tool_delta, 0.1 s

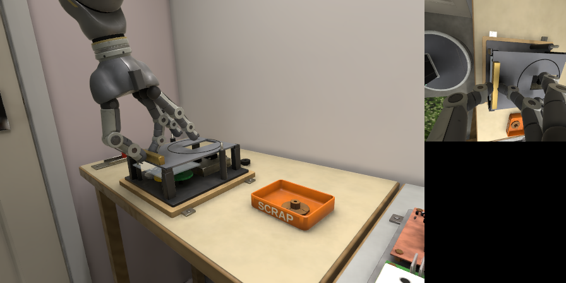R -141 129 473, 13 98 13, 72 -19 67, 5, tips 0 -15 175, 30 98 175, 0 13 177, -30 99 175. Camera 1028, -2 25 97, 100 7 0

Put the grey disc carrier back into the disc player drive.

R500499504500500500495t500520490i500500500m500467482r500500500
